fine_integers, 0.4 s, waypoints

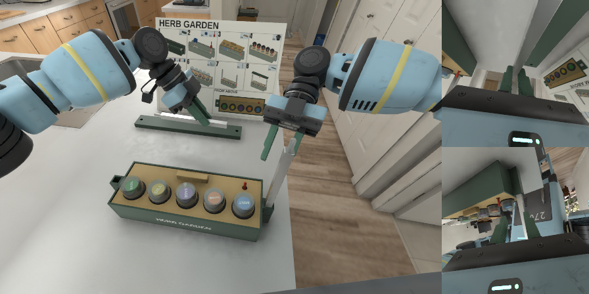R 406 -140 1052, -72 47 -51, -56 -83 1, 34. L 590 -6 1015, -15 -54 -83, 96 -29 1, 13. Base. Head -6 47. Camera 180 -8 1341, 68 -7 -73, -10 -100 0
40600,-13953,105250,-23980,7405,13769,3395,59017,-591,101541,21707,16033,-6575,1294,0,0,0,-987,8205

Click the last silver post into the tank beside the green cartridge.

40594,-13971,105273,-23981,7402,13764,3395,57701,1243,105107,24607,14060,-5890,0,29,7,0,-984,8206
